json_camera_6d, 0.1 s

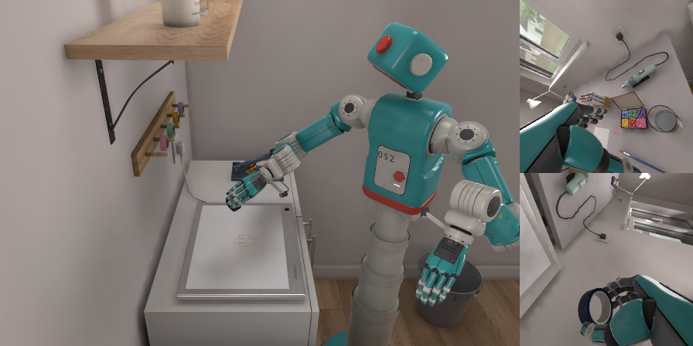R -61 70 982, -78 50 37, -26 28 -92, 37, tips 10 8 82, 14 55 82, 2 55 83, -8 50 80, -18 51 72. L 294 194 679, -1 88 48, 70 -34 63, 63, tips 10 8 81, 14 -69 82, 3 -70 83, -8 -70 80, -19 -69 68. Camera 1545, 1 -88 -48
{"right": {"position": [-0.061, 0.070, 0.982], "rotation": [0.569, 0.818, 0.082, -0.263, 0.276, -0.924], "gripper": 0.037, "thumb": [0.010, 0.008, 0.082], "index": [0.014, 0.055, 0.082], "middle": [0.002, 0.055, 0.083], "ring": [-0.008, 0.050, 0.080], "little": [-0.018, 0.051, 0.072]}, "left": {"position": [0.294, 0.194, 0.679], "rotation": [-0.716, -0.343, 0.608, 0.698, -0.339, 0.631], "gripper": 0.063, "thumb": [0.010, 0.008, 0.081], "index": [0.014, -0.069, 0.082], "middle": [0.003, -0.070, 0.083], "ring": [-0.008, -0.070, 0.080], "little": [-0.019, -0.069, 0.068]}}

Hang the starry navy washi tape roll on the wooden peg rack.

{"right": {"position": [-0.083, 0.041, 0.980], "rotation": [0.446, 0.879, 0.169, -0.197, 0.280, -0.940], "gripper": 0.022, "thumb": [0.010, 0.016, 0.082], "index": [0.014, 0.049, 0.082], "middle": [0.003, 0.053, 0.082], "ring": [-0.008, 0.050, 0.080], "little": [-0.018, 0.051, 0.072]}, "left": {"position": [0.294, 0.194, 0.679], "rotation": [-0.716, -0.343, 0.608, 0.698, -0.338, 0.631], "gripper": 0.063, "thumb": [0.010, 0.008, 0.081], "index": [0.014, -0.069, 0.082], "middle": [0.003, -0.070, 0.083], "ring": [-0.008, -0.070, 0.080], "little": [-0.019, -0.069, 0.068]}}
